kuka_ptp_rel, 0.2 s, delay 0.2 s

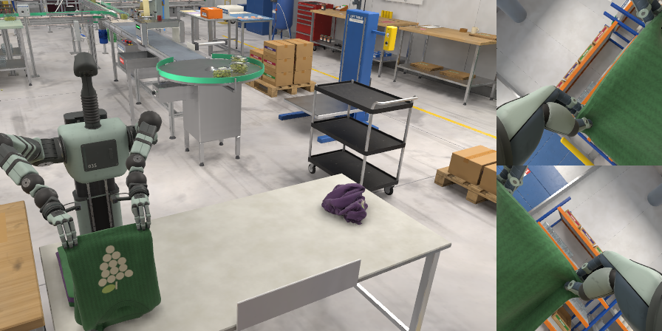R joints 128 33 35 84 3 21 -47, 734 -216 1137, 66 9 -75, 74 12 66, 1, tips 17 28 105, 17 44 106, 4 41 107, -11 38 103. L joints 126 -6 33 69 18 23 -14, 741 -14 1136, 66 -12 -74, -73 15 -67, 3, tips 11 -26 105, 18 -42 105, 4 -42 107, -11 -40 103. Torso joints 737. Base. Camera 1935 -317 1925, -78 45 -43, 49 87 2

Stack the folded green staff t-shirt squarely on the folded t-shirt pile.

R: PTP_REL {A1 0.66, A2 0.35, A3 -0.05, A4 1.03, A5 0.19, A6 0.49, A7 -0.08}
R: GRIP(0.0)
L: PTP_REL {A1 0.71, A2 0.26, A3 0.19, A4 1.17, A5 0.23, A6 0.55, A7 0.24}
L: GRIP(0.0)
SET_base({forward -35.4, left 0.9, turn_left 0.00})
